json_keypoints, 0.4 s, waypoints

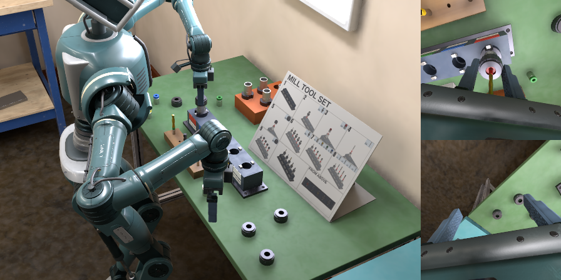R 261 -450 1030, 0 0 -100, 29 96 -1, 110. L 344 132 959, 0 1 -100, 22 98 1, 40. Base. Camera 35 -1441 2014, 17 77 -61, 98 -21 0
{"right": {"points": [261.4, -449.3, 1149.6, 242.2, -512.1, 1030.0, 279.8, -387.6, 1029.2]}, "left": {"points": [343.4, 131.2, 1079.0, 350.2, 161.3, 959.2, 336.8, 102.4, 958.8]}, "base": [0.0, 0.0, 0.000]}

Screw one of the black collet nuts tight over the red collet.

{"right": {"points": [261.7, -449.4, 1149.3, 242.5, -512.2, 1029.7, 280.1, -387.7, 1029.0]}, "left": {"points": [343.1, 131.7, 1078.9, 356.7, 153.8, 959.1, 330.4, 110.9, 958.7]}}
